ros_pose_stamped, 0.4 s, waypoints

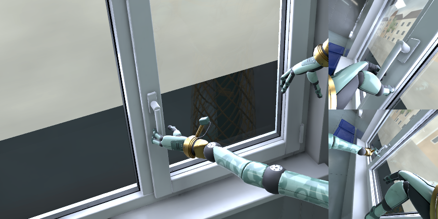R 303 -113 1112, 0 0 -100, 100 0 0, 81, tips 13 -10 103, 18 89 104, 3 90 105. L 685 2 970, 61 -76 -21, -78 -63 0, 33, tips 17 -23 106, 20 -70 108, 2 -67 106. Camera 93 1103 1944, 38 -72 -58, -91 -41 -9
right_pose: {position: {x: 0.3035, y: -0.1133, z: 1.1116}, orientation: {x: -0.707, y: -0.707, z: 0.001, w: 0.001}}
right_gripper: {position: 0.0806}
right_thumb: {thumb_x: 0.0126, thumb_y: -0.0103, thumb_z: 0.1033}
right_index: {index_x: 0.0178, index_y: 0.0890, index_z: 0.1043}
right_middle: {middle_x: 0.0034, middle_y: 0.0896, middle_z: 0.1053}
left_pose: {position: {x: 0.6846, y: 0.0015, z: 0.9703}, orientation: {x: 0.701, y: -0.334, z: 0.568, w: 0.272}}
left_gripper: {position: 0.0329}
left_thumb: {thumb_x: 0.0169, thumb_y: -0.0230, thumb_z: 0.1061}
left_index: {index_x: 0.0199, index_y: -0.0700, index_z: 0.1076}
left_middle: {middle_x: 0.0025, middle_y: -0.0670, middle_z: 0.1064}

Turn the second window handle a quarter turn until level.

right_pose: {position: {x: 0.3032, y: -0.1123, z: 1.1119}, orientation: {x: -0.707, y: -0.707, z: 0.000, w: 0.001}}
left_pose: {position: {x: 0.6867, y: 0.0017, z: 0.9712}, orientation: {x: 0.701, y: -0.335, z: 0.568, w: 0.272}}
left_gripper: {position: 0.0040}
left_thumb: {thumb_x: 0.0172, thumb_y: -0.0320, thumb_z: 0.1045}
left_index: {index_x: 0.0181, index_y: -0.0469, index_z: 0.1041}
left_middle: {middle_x: 0.0037, middle_y: -0.0479, middle_z: 0.1039}
